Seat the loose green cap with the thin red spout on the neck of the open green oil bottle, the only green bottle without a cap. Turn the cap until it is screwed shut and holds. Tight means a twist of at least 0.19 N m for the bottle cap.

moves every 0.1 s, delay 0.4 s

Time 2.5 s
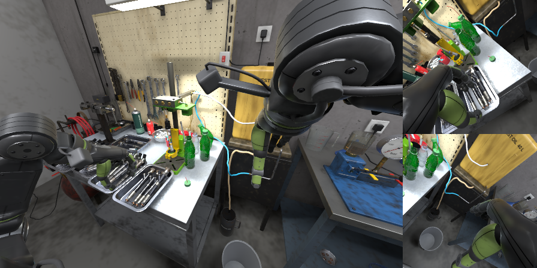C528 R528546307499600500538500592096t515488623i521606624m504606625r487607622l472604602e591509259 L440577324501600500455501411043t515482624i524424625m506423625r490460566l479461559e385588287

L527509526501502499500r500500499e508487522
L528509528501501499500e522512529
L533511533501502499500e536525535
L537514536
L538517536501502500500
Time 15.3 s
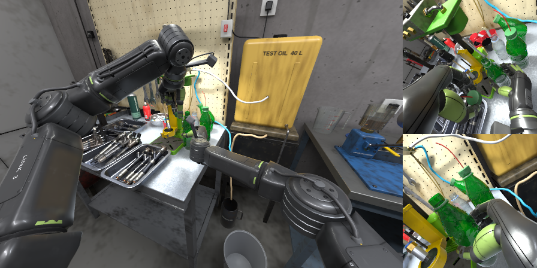C528 R483573393435531569571494570049t515513625i520577625m504576625r487573621l472573609e550557290 L477538367501600500538500407022t516472624i524434625m506436625r490457556l478458551e423525320

R509498481499500500500 L508497503497483497500e518484496
R508499481 L508497503497483497500e519485496
R507499481 L508497503498483497500e520486496
R506499482500500499500 L508497503498483497500e521488496
R506499484t501535491r501495499 L508497502497483497500e523489496
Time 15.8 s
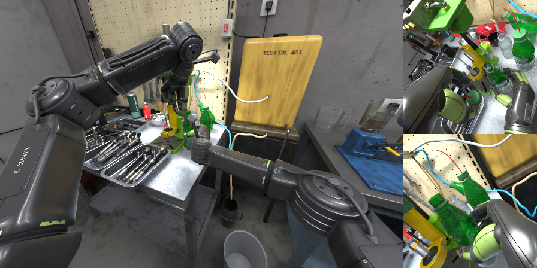C528 R484571389435531570572494570049t515513625i520577625m504576625r487572621l472572609e556555290 L480537369505600496556494418022t516472624i524434625m506436625r490457556l478458551e430518319

R506499485e511494498 L508497502497483496500e524490495
R505499486499499500500 L508497503497483496500e525491495
R505499488 L508498502497484497500e527492495
R505500489 L508498502497484497500e528494495
R504501491 L507500502498486498500e525497496
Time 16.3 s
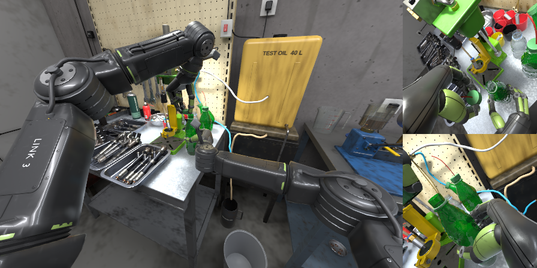C528 R488571379435532569572494569049t515513625i520577625m504576625r487572621l472572609e565554289 L484536371513599493579485441022t516472624i524434625m506436625r490457556l478458551e441511316

R502503494e501495499 L505505501499491499500e514501499
R501504497e499493500 L504510500e503504502
L502508500500499499500e500503503
R500500499 L500502499
L500499498500500500500
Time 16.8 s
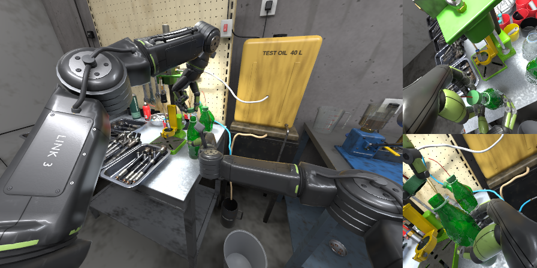C528 R490572373435533569571495570049t515513624i520577625m504576625r488572621l472572609e570552287 L488536373522597492592477468022t516472624i524434625m506436625r490457556l478458551e455507313

hold
hold
L499502498
L498506498500501500500
L499507498
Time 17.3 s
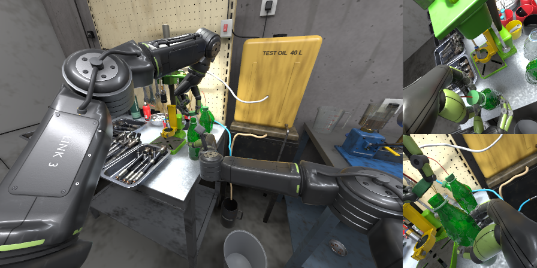C528 R491573373435533569571495570049t515513624i521577625m504576625r488572621l472572609e570550287 L489539374523597493593476471022t516472624i524434625m506436625r490457556l478458551e455507314

L500506499
L502503498
L504500497500500501500
L505499497502500506500t501485496i498508498m499508496
L505500498504500511500
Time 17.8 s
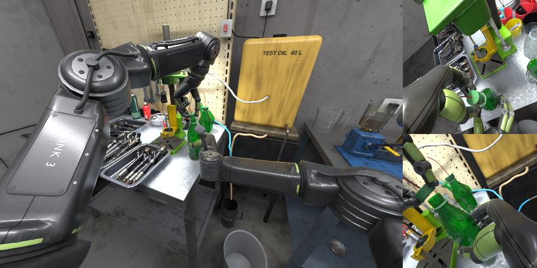C528 R491573373435533568571495570049t515513624i521577625m504576625r488572621l472572609e570550287 L489541374523597492592476470022t516472624i524434625m506436625r490457556l478458551e453507314

L505501497505501514500
L504501497504501513500
L502500498503500508500
R500500499
hold
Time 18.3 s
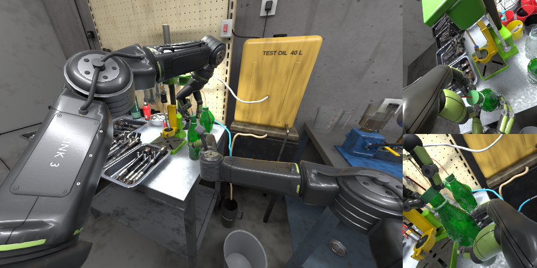C528 R491573373435533568571495570049t515513624i521577625m504576625r488572621l472572609e570550287 L490543373512599496594487470022t516472624i524433625m505437624r490457556l478458551e458507314

hold
L501500499
L501505499500500501500
L500510498500500502500
L500511498500503502500t499485496
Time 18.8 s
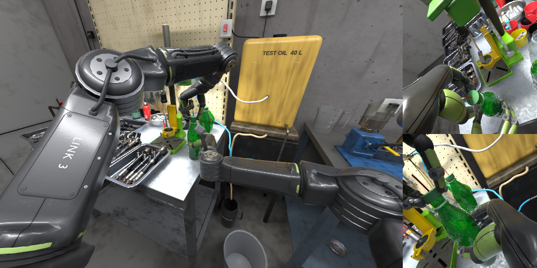C528 R490573373435533569571495570049t515513624i521577625m504576625r488572621l472572609e570551287 L490543373502600499595498469022t516472624i524433625m505437624r490457556l478458551e460507313

L500510499500507501500t500484495i499509498
L500508500499514500500t500481494i499510497m500507497
L500505500499523500500t501479493i499511497m500508497
L501504499499535500500t501478493
L501504499499544500500
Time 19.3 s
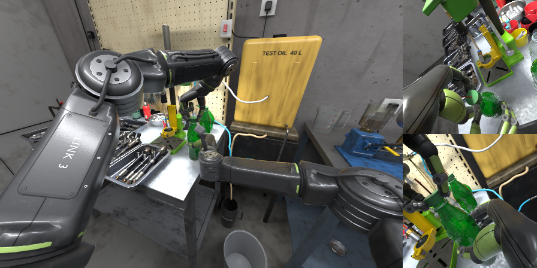C528 R490573373435533569571495570049t515513624i521577625m504576626r488572622l472572609e570551288 L490545373500600500595500468021t516472624i524434625m505438623r490457556l478458551e459508314

L500504499498547499500
L500504499498548500500
L501505498499549500500
L502505498499548500500
L501505498499548500500
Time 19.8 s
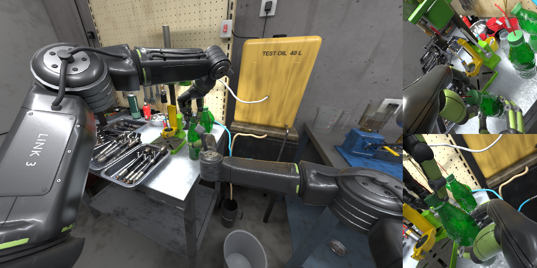C528 R491573373435532569571495570049t515513624i521577625m504576626r488572622l472572609e570551288 L490546374500600500567501426021t515472624i524434625m505438622r490457556l478458551e444505313

L501505498498548500500
L500506498498549500500
L500506498498549500500
L500506499498549500500
L500507499499547500500
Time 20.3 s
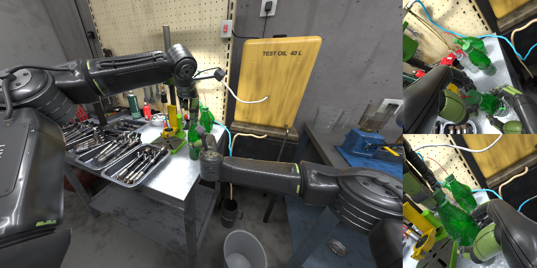C528 R491573373435533569571494570049t515513624i521577625m504576625r488572622l472572609e570551288 L490546374500600500485500401021t515472624i524434625m505438623r490457556l478458551e421514314

L500507499499540500500
L500506499499530501500
L501506498499518501500
hold
hold
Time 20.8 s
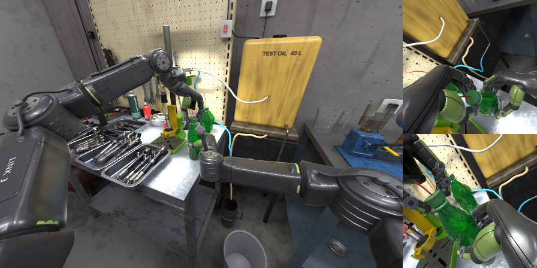C528 R491573373435533568571494570049t515513624i521576625m504576625r488572622l472572609e570551288 L490546374501600501410501456021t514472624i524434625m505438622r490457556l478458551e418528320

hold
L500504499499500502500t502483496i498509498m501506499
L500501499498497503500t501494499i499503500m500502500
L500501499499487502500t500501500i500499500m500499500
L500501498500475501500t500503500i501497500m499497500e487492491
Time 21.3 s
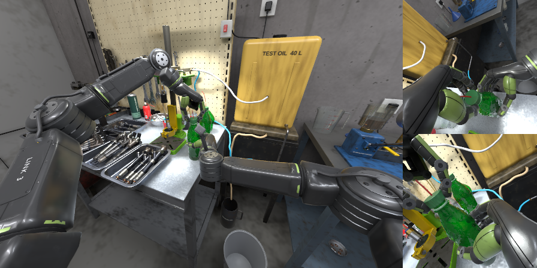C528 R491573373435533568571494570049t515512624i521576625m504576625r488572622l472572609e570551288 L490546374501600501403501476021t514472624i524434625m505438622r490457556l478458551e420529322

L500501498501464501500t501504500i501495500m500496500
L500499497501457501500i500496500
L501498498502454501500i500498500
L501498499502453501500e507477490
L502497498502453500500m500501499
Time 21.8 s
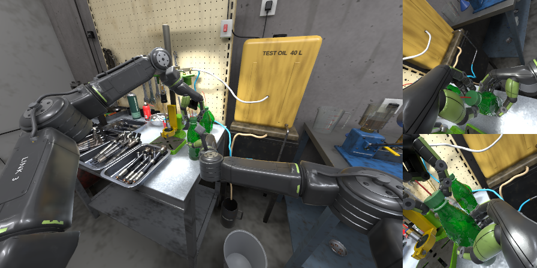C528 R491573373435533568571494570049t515512624i521576625m504576625r488572621l472572609e570551287 L490546373499600499412499452027t513475624i524432625m505434623r490457556l478458551e417526318

L501497498502454500500
L501498499501454500500e531478498
L501498499501453500500
L501498498501453501500
L501499499501453501500e546490502
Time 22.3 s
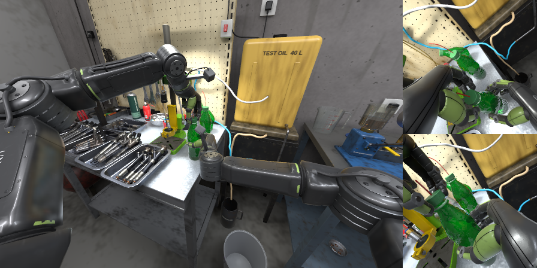C528 R491573373435533568571495570049t515513624i521576625m504576625r488572621l472572609e570551287 L490546373499600499471499404032t514477624i525429625m505431623r490457556l478458551e420517314

L502499499502453501500t500501500m500500501r500501502l500501501
L502499499502455501500t501501500m500498502r500502503l501502503
L501499498501460500500i499499500m501497502r500503505l501502506
L500500498500467500500t501501500m501497501r500501506l501502504e538503499
L500499499500481501500r500500504l500500502
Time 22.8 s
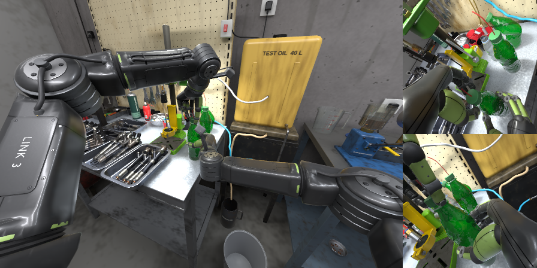C528 R491573373435533568571495570049t515513624i521576625m504576625r488572621l472572609e570551287 L490546373499600499556499417031t514477624i525429625m505432623r490457556l478458551e440508314

L501497499501494501500m500498501r500499503l500500502
Lr500500502
Lr500500502
Lt500494500i500505500m500506500r500501502l501500502
L501498498500501499500t501497500i500501500m500502500
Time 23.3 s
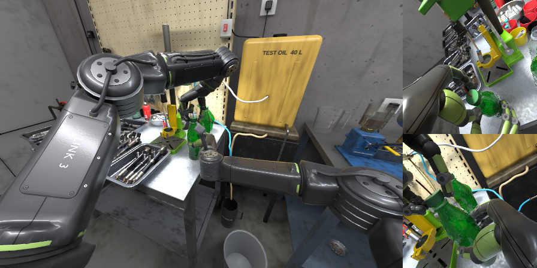C528 R490573373435533568571495570049t515513624i521576625m504576625r488572621l472572609e570550287 L490545373499600499595501469035t515479624i524428625m506429625r490459563l479461556e460509314

L501497498501501498500t501488498i500505499m500506498r500500499l501500500
Lt500496500i500504500m500505500r500500501l500500501
L501499499t500500501
L501499499500501500500t500503501i500499501m500503501r500500501
L501499499500503500500t501493498i499502499m500501499
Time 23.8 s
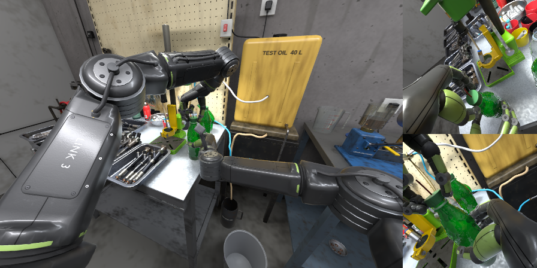C528 R490573373435533568571495570049t515513624i521576625m504576625r488572621l472572609e570550287 L490545373499600499595501469029t515475624i524431625m506431625r490460566l479461559e460509315

L501499499500511500500t502481494i499507498m500506497r500500497l500500498
Rt499535491i501480495m500488496r499496499 L500499499500521500500t502479493i499511497m500508496l501500497e479491496
L500499499500533500500t501482494m500509496r500500497
L500499498500542500500t501482495i499512497r500500497l501499497
L500499498499546499500r500500497e454500495
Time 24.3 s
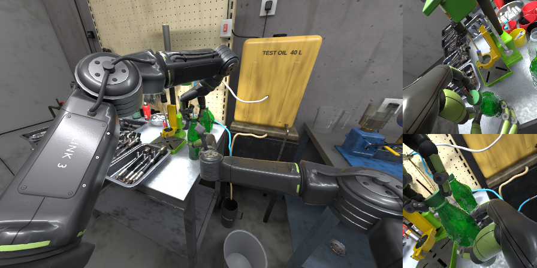C528 R491573373435533569571495570049t516513624i521576625m504576625r488572621l472572609e570550287 L490545373500600500594500467025t515474625i524431626m506436625r490460566l479461560e459508314

L501499499499544499500r500500497l500500498
R501499499500500500500 L501499499500494500500r500500497l500500498
hold
Li498510497r500499497l500499498
hold
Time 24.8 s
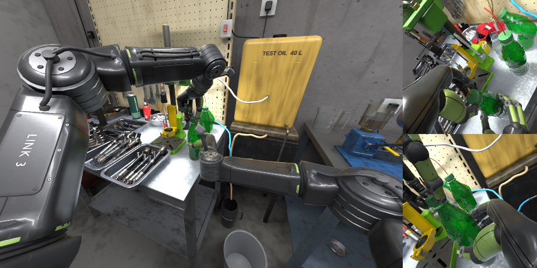C528 R491573373435533569571495570048t516513624i522576625m504576625r487572621l472572609e570551287 L490546373500600500556500417021t515471624i524432625m506436624r490460562l479460556e440505312

Lt505481494l500499498
Lr499499498
L501499499501501501500
L502499498501503501500
L501499498500511500500m499508497r500498499l500499499
